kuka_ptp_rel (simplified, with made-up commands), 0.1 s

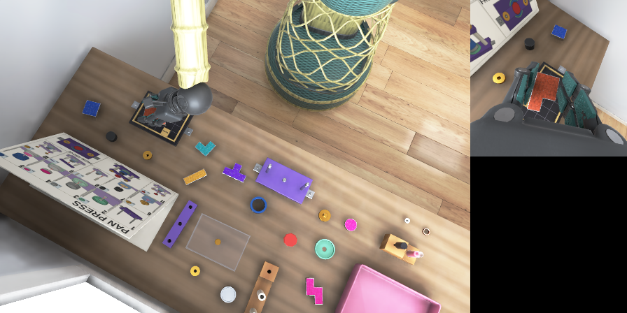R joints 142 26 9 101 98 65 127, 769 -503 903, 8 -65 -75, -99 -12 0, 46. Torso joints 490. Camera 1055 -162 1933, -21 -6 -98, -28 96 0

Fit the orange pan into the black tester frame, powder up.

PTP_REL {A1 -1.17, A2 0.01, A3 -0.05, A4 -1.93, A5 2.13, A6 1.56, A7 1.15}
GRIP(37.3)
